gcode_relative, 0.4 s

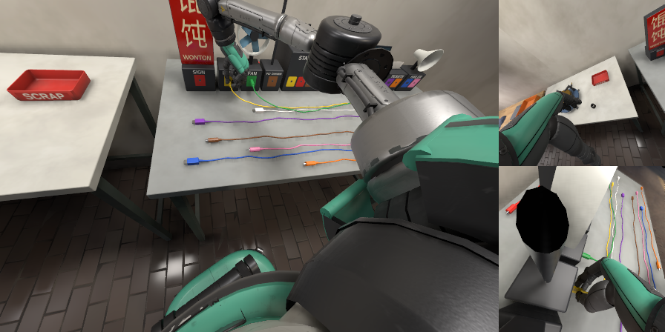R 657 -348 56, 27 18 -95, -53 -79 -30, 5, tips 12 39 123, 23 58 126, 5 60 126, -10 43 56, -22 42 51. L 408 260 440, 0 0 -100, -100 0 0, 96, tips 15 12 123, 21 -106 124, 4 -106 125, -13 -107 122, -28 -104 102. Base. Head -34 46. Camera 153 -45 386, 41 -39 -82, -55 -82 12

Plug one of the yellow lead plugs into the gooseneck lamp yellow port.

T1 G91 G1 X-8.2 Y2.1 Z5.6 A0.0 B0.0 C0.0 S10.1
T1 M100 (thumb) -3.1 -14.2 4.5
T1 M100 (index) 0.4 9.9 2.4
T1 M100 (middle) -0.8 10.5 3.4
M100 (base) 0.7 -0.1 0.0
